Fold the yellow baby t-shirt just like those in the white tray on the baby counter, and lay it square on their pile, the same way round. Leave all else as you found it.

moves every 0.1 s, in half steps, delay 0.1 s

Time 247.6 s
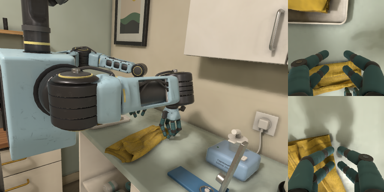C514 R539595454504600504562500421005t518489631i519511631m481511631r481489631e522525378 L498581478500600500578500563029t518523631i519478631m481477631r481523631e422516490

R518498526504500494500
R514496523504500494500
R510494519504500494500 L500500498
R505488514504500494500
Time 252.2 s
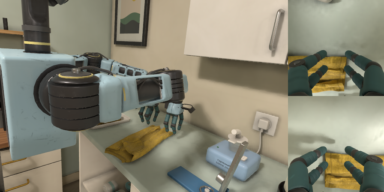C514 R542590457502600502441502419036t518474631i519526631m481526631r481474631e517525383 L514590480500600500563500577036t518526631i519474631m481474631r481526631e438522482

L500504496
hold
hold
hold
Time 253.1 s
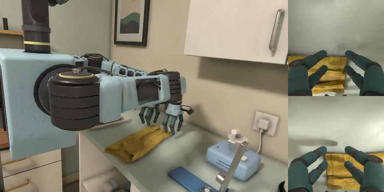C514 R542592457502600501438502422036t518474631i519526631m481526631r481474631e517526384 L515592479500600500563500578036t518526631i519474631m481474631r481526631e439523481

R496516498 L498518500
R496516498 L498518500e504504494
R498516498 L498516500
R498514496 L498512498
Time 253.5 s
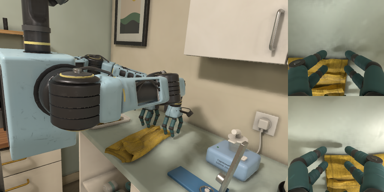C514 R542595457502600501437502422036t518474631i519526631m481526631r481474631e516528385 L514595480500600500563500578036t518526631i519474631m481474631r481526631e439524481

L498506498500500498500
hold
L498500498
hold
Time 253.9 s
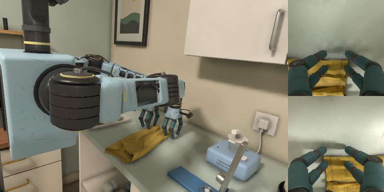C514 R542596457502600501437502422036t518474631i519526631m481526631r481474631e516528385 L515596480500600500563500578036t518526631i519474631m481474631r481526631e439524481

hold
R498500496 L498500498
R498502496 L498502498
L498504498
R496502496 L498504498
R496502496 L498504498
R498502496 L498506498
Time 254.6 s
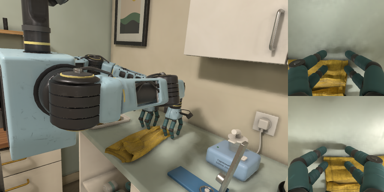C514 R542596457502600501437502422036t518474631i519526631m481526631r481474631e515529385 L515597480501600500562500578036t518526631i519474631m481474631r481526631e439525481

R498502496 L498506498
R498504498
hold
hold
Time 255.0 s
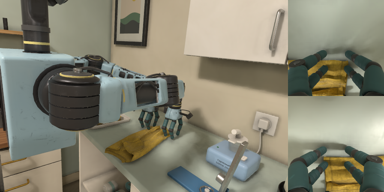C514 R542597457502600501437502422036t518474631i519526631m481526631r481474631e515529385 L514597480501600500562500578036t518526631i519474631m481475631r481526631e439525481

Rm500501500 Lm500498501
hold
Rr500499499
hold
Lm500498501
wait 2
R498502496t500502499i500497499m500498500r500502500 Lt500498500i500503500m500502500r500497500
R498504496t500507499i500490498m500491499r500508499 L498506496t500494499i500509498m500509498r500491498
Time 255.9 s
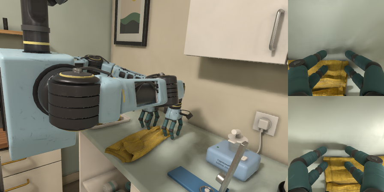C514 R542597457501600501437502422036t518474631i519526631m481526631r481474630e515529385 L514597480501600500563500578036t518526631i519474631m481475631r481526631e439525481

R498504496t500502500i500497500m500497500r500502500 Lt500498500i500503500m500503500r500497500
Rt500507499i500491498m500490498r500509498 Lt500494499i500509498m500510498r500491498
Rt500498500i500504501m500503501r500498501 Lt500502500i500497501m500497501r500503501
R498504496 L498504498t500502501m500496502r500504501
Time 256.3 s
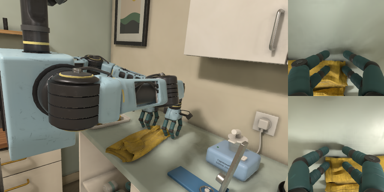C514 R542597457501600501437502422022t518480630i519518630m481520630r481480630e515529385 L514597479501600500563500578024t518521630i519481630m481481630r481519630e439525481

R498504496t500498501i500504502m500503502r500498502 Lt500501501i500497501m500496502r500503501
Ri500501501 L496504498
R497504494m500503502r500500501 L496506496t500499500m500496502r500500501
Rm500504502 L496506496
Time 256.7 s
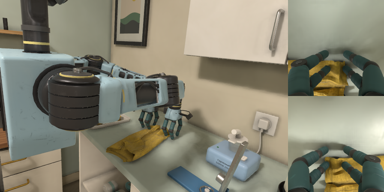C514 R541597457501600501437502422028t518478631i519522631m481519630r481477631e516529385 L514597479501600500562500578028t518522631i519478631m481481630r481523631e439525481

R497506494t500502499i500496499m500500501r500504499 L496506496t500498500i500502500m500500501r500497500
Rt500506498i500491497m500494499r500510497 Lt500494498i500508498m500506499r500491497
R496504496t500502500i500496499m500499500r500504499 L496506496t500498500i500502500m500500501r500496499
R496504496t500504499i500493498m500495499r500507498 Lm500497501r500499500
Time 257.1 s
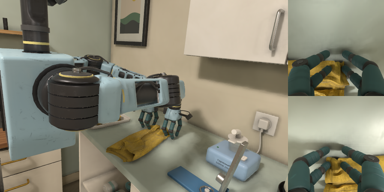C514 R541597456501600501437502422020t518481630i519517630m481516630r481482630e516529384 L514597479501600500563500578021t518518630i519482630m481484629r481519630e439525481

Rt500499501i500500501m500500501r500500501 L498504498t500500501i500500501m500499501r500499500
R498504496t500505499i500493499m500493499r500508498 L498506498t500495498i500507498m500505499r500493498
R498506496t500501500i500500501m500500501r500502500 L496506498t500498499i500502500m500500501r500498500
R498506496t500505498i500493497m500493498r500508497 Lt500495498i500507498m500505499r500493498
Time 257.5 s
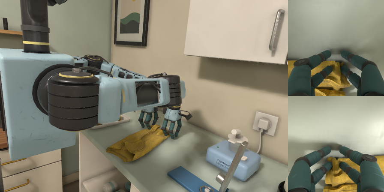C514 R541597456501600501437502422012t518484630i519513630m481513629r481485630e517529383 L514597478501600500563500578015t518516630i519485630m481486629r481515630e438525482

R498504496t500499501i500501501m500502502r500500501 L496504498t500500501i500500501m500498501r500500501
Rt500503500i500495499m500496500r500506499 Lt500495499i500508498m500506499r500492498
R498504496t500498501i500502501m500502501r500500501 L498506498t500503501i500497501m500495502r500503501
R498506496t500503499i500495499m500495499r500507498 Lt500497500i500505499m500503500r500495499
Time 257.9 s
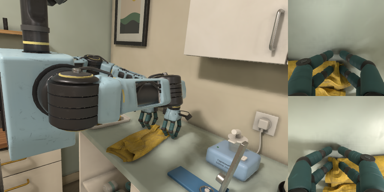C514 R540597456501600501437502422008t518486630i519510629m481512629r481486630e518528383 L513598478501600500563500578009t518514630i519489629m481488628r481513630e438525482

Rt500498501i500506502m500505502r500497501 Lt500502502i500495502m500495503r500504502
Rm500506503 L498506498t500501501r500504502
Rt500499501i500501501m500502502r500502500 Lt501500500i500499501m500497502r500500501
R498506496498500500500t500504498i500492497m500496499r500509497 L496506498t500495498i500507498m500502500r500493498
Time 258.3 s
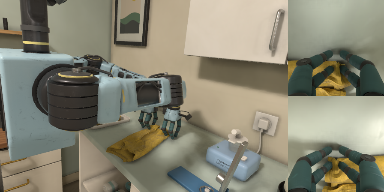C514 R540597456501600502437502422013t518484631i519514631m481512629r481485631e518528382 L513597478501600500562500578014t518515631i519485631m481488629r481515631e438525482

Rt500502500i500497500m500501501r500503500 Lt500498499i500502499m500497501r500498499
Rt500505498i500493497m500494498r500509497 Lt500496499i500505498m500502500r500494498
R498504496t500499501i500501501m500501501r500503500 Lt500502501i500497501m500496503r500501501
Rt500503499i500494498m500495499r500509497 L498506498
R496506496t500499501i500501501m500501501r500502499 Lt500501501i500499501m500497502r500499500
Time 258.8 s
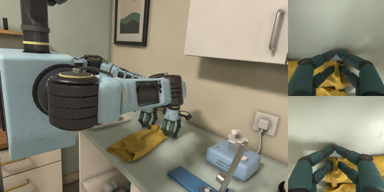C514 R540597455501600501437501422003t518488630i519508629m481511629r481487631e518528382 L513598478501600500563500578006t519511630i519490629m481489629r481513631e438525482

R496506496t500505499i500493498m500493498r500511496 L496508498t500495499i500507498m500503500r500491497
Rt500499500i500501501m500501501r500503499 L496506498t500499500i500502500m500499501r500496499
Rt500504498i500494497m500493498r500512496 Lt500495498i500508497m500507498r500489496
R498504496t500499500i500502501m500501501r500503499 Lt500502501i500497502m500498503r500500501
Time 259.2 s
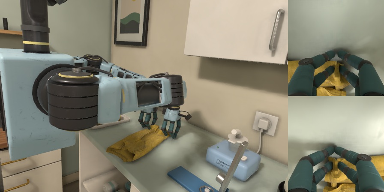C514 R540597455501600501437502422000t518490630i519505629m481510629r481487630e518528382 L513597477501600500562500578003t519510630i519491629m481490629r481512631e438525482

Rt500504499i500495498m500495498r500509496 L496506498i500496502m500497503
R498506494t500498501i500502501m500501501r500502499 Lt500501501i500499501m500498501r500497499
Rt500505498i500492496m500490496r500514494 L496508496t500494498i500508497m500505498r500489496
Rt500512494i500482489m500481490r500524488 Lt500498499i500502499m500500501r500495498
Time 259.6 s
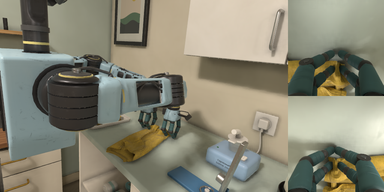C514 R540597455501600501437502422000t518490630i519505629m481510629r481487630e519528382 L513597477501600500562500578004t519511631i519490631m481491629r481513631e437525482

R498506496t500515492i500478486m500476487r500529484 Lt500496498i500507497m500506498r500489496
R498504496r500527485 L498506498t500493497i500511495m500512496r500483493
Ri500480488m500478488 Lm500512495
hold
Rt500513494i500481488r500526486 Lt500502501i500499501m500499501r500496499
Lt500498500i500504499m500504499r500491497
Ri500481488 Lt500495498i500508496m500508497r500486494
Rt500497502i500503502m500502502r500501500 Li500508496r500487495
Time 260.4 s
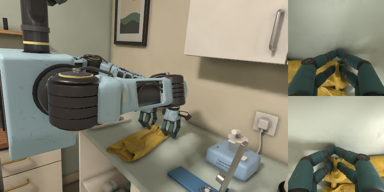C514 R540597455501600501437502422000t518492629i519502628m481508628r481489630e519528381 L513597477501600500562500578000t519507630i519495629m481492629r481512631e437525482

Rt500504499i500493497m500492497r500512495 Lt500502501i500495502m500498502r500497500
Rt500511495i500483491m500482491r500522489 Lm500497503
Rt500501500i500501501m500500501r500503499
R498506498t500506498i500493497m500492497r500512495 L498506500m500497503r500496499
Rt500511495i500485491m500484492r500520490 Lm500496503r500495499
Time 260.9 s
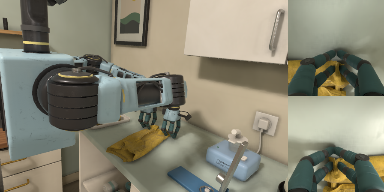C514 R540597455501600501437502422000t518490630i519503629m481509629r481488630e519528381 L513597477501600500562499578002t519509631i519491631m481492630r481513632e437525482

Rt500501500i500499500m500500501r500503499 Lr500494498
Rt500505498i500493497m500493498r500510496 L498506498
Rt500509496i500486493m500486494r500517492 Lm500495503r500493498
R498506496i500487493m500487495r500517493 L496506498
Rt500502501i500499502m500505502r500498501 Lt500496500i500505500m500503501r500496499
R496506496 L496506496m500504500r500497499
Rt500503501 Lt500495500i500505500m500505500r500497499
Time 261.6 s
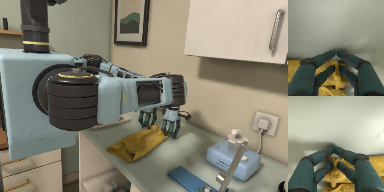C514 R540597455501600501437502422000t518491630i519503630m481508629r481488630e519528381 L512597477501600500562500578002t519509631i519491631m481492631r481513632e437525482

Rt500506500i500496500 Lt500495500i500506500m500499500
R498506496t500507499 Lt500494500i500507499
Rt500508499i500496499 L498506500t500498499i500504498m500502499r500494498
Rt500508496i500490495m500497499r500507497 L496504498t500491495i500515492m500513495r500483493
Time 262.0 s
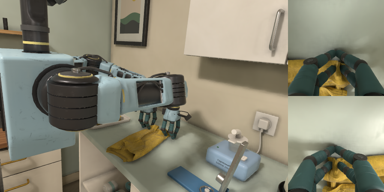C514 R539597454501600501437502422000t518492633i519504633m481510629r481486631e519528381 L512597476501600500562500578000t519506633i519493633m481493631r481514633e437524483

Rt500518490i500475484m500482491r500523489 Lt500482489i500528482m500526486r500470484
R496506496t500527483i500463472m500469481r500535479 Lt500474483i500538471m500536474r500459473
Rt500529481i500460468m500467478r500536476 L498506500t500473482i500540468m500537471r500457470
Ri500461468r500535476
hold
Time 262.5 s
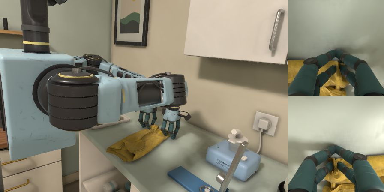C514 R539597454501600501437502422000t518494632i519503632m481508629r481489630e520528381 L512597476501600500562499578000t519504631i519495632m481495630r481513632e437524483

Lr500458470
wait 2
R498498496 L496498498
R498490496 L496492496
R497482494500498500500 L495484494502498502500
R495474494 L493476493
R493470491500496502500 L491470491
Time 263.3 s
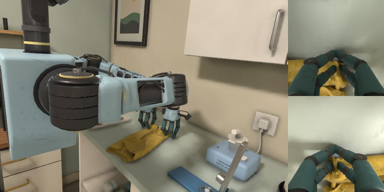C514 R539596454501600501437501422000t518494632i519503632m481507629r481489630e521526380 L512596476500600500562500578000t519504631i519495632m481495630r481513632e436523483

R493466491 L491468489500498502500
R493468489498498502500 L489468487
R491466487498498502500 L489468485
R489466485 L487466483
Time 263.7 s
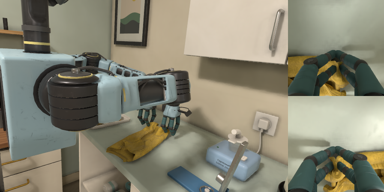C514 R538591453500600500439501421000t518494632i519503632m481507629r481489630e522523378 L510591475500600500561500579000t519504631i519495632m481495630r481513632e435521484

R487464483 L486464481
R484464479 L484464479
R482462476 L482462476
R478464472 L480464474
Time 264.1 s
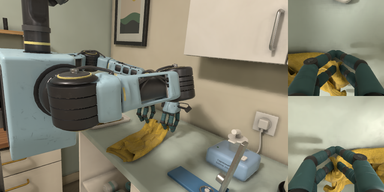C514 R536586451500600500439500421000t518494632i519503632m481507629r481489630e524520375 L508586472500600500561500579000t519504631i519495632m481495630r481513632e433518485

R478464470 L478464470e490478503
R475466466 L477466468e490478503
R475468464500500500500 L475468466e490480503
R473472462 L473472466e490482503
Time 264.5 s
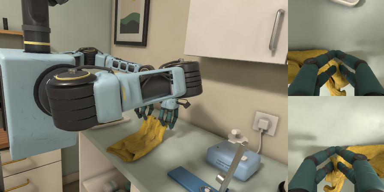C514 R533580446500600500439500421000t518494632i519503632m481507629r481489630e527516369 L505580468500600500561500579000t519504631i519495632m481495630r481513632e431515486

R471476461502500498500 L473476464502500500500
R469478461 L471478461502498498500
R469480459502500498500 L469478459504500498500
R467480457502500498500 L467480457504500498500
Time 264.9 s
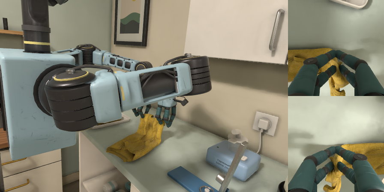C514 R529577441501600501439502421000t518494632i519503632m481507629r481489630e529513364 L502577463500600501561499579000t519504631i519495632m481495630r481513632e429513486

R468482455504500498500 L466482455504500498500
R466486455 L466486455
R466490455504500498500 L466490455502500496500
R466494455502500498500 L466494455504500496500
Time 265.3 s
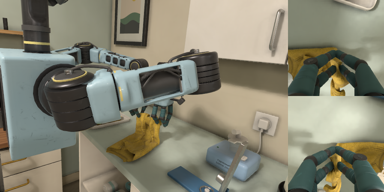C514 R524574435503600503439504421000t518494632i519503632m481507629r481489630e532510357 L497574456501600503561496579000t519504631i519495632m481495630r481513632e427510487

R466498455504500496500 L466498455504500496500e494488500
R466502455 L466504455504500496500e498490498
R466508455504500496500 L466508455504500496500e500488496
R468510455504500496500 L467512457504500496500
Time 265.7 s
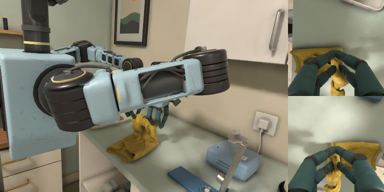C514 R518574427505600506439508421000t518494632i519503632m481507629r481489630e533509349 L491574449504600506561493579000t519504631i519495632m481495630r481513632e425508487

R467514457504500496500 L467514459504500496500
R469514459504500496500 L469514459504500498500
R469516461504500498500 L469516461504500498500
R473518464504500498500 L473516464504500498500
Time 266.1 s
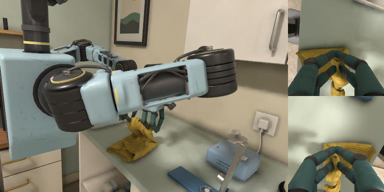C514 R514576422507599508439511421000t518494632i519503632m481507629r481489630e534509345 L487576443506599508561490579000t519504631i519495632m481495630r481513632e425507487

R475520466502500498500e501498482 L475518468504500496500
R476520470502500498500e501500486 L476520470
R478522472502500498500 L476522472
R478524474502500498500 L478524474502500498500
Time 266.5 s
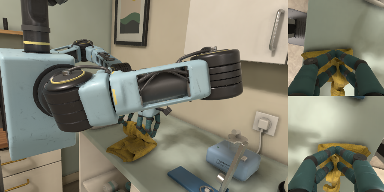C514 R510579416508599510440513421000t518494632i519503632m481507629r481489630e535509342 L483578438507599511560487579000t519504631i519495632m481495630r481513632e427508486

R480526476502500498500 L480526474502500498500
R482526476502500498500 L482526476502500498500
R482526478502500498500 L484526479502500498500
R484524481502500498500 L484524481502500498500
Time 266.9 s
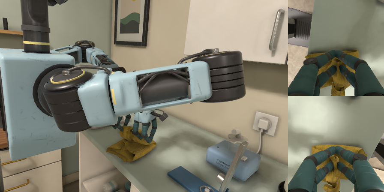C514 R507583412509599512440515422000t518494632i519503632m481507629r481489630e535511339 L479583434509599512560485578000t519504631i519495632m481495630r481513632e430509485

R485522483504500498500 L485524483502500498500
R487522485 L487522485502500498500
R489520487502500498500 L489520487
R493514491 L491514491
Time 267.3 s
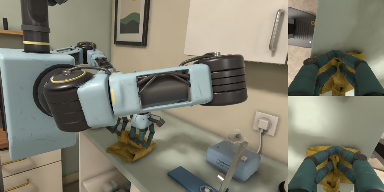C514 R505586410510599513440517422000t518494632i519503632m481507629r481489630e536512338 L478586432509599513560484578000t519504631i519495632m481495630r481513632e431510485

hold
hold
hold
hold
